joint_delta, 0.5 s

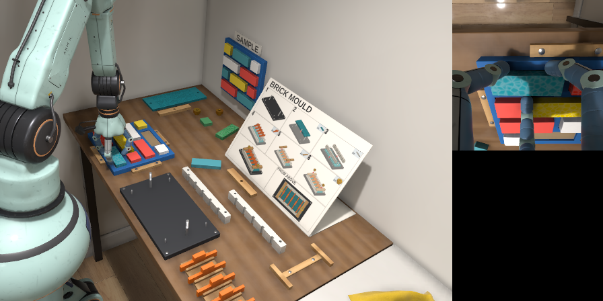R joints -40 31 133 -22 12 3, 245 231 34, 0 0 -100, 51 86 -1, 53, tips 0 -33 146, 29 16 146, -32 17 147. Torso joints 292. Base. Camera -111 -809 844, 50 64 -58, 83 -56 9

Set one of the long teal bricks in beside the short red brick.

R500468504541526457507t500496500i504503500m495506500 B500500500
